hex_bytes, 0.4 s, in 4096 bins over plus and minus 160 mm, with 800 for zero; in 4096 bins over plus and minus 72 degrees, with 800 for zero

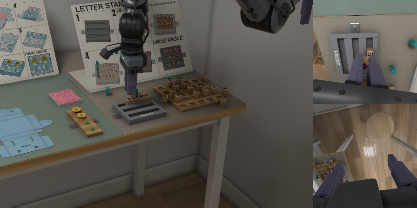R 494 477 1453, 0 100 0, 51 0 -86, 94. L -47 717 1468, 0 100 0, -31 0 95, 15. Base. Camera 794, 2 46 89, 100 -5 0

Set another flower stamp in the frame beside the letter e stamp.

80080080080080080000092385F8508088056D4EAB800800800
